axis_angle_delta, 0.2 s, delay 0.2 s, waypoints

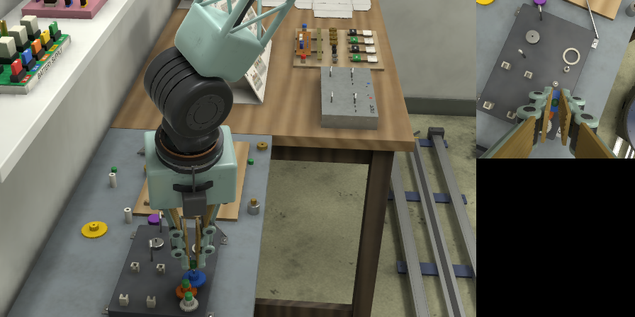R 699 88 85, 7 -25 -97, -97 -26 0, 11. Base. Camera 542 871 759, 9 -84 -53, -99 -10 0

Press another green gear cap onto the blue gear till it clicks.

position: 0.0 0.0 -0.2; rotation: 0.13 -0.90 0.42 0.1; gripper: 0.0
base: 0.0 0.0 0.0
